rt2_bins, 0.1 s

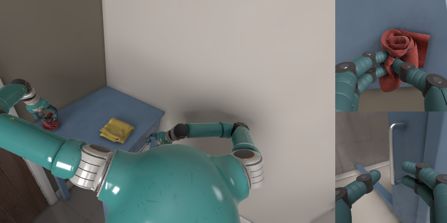R 424 34 781, 30 49 -82, 43 70 57, 30, tips 0 -24 146, 12 23 146, -12 23 147. L 518 579 845, 23 -21 -95, -50 81 -30, 1, tips 0 8 143, 12 -10 145, -12 -11 145. Base. Camera -223 123 1530, 78 -16 -60, -8 -98 16

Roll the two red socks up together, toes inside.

0 128 128 128 128 128 128 194 128 128 128 128 128 128 128 128 128 126 130 128 126 128 129 255 128 132 130 128 124 130 128 125 129 128 128 128
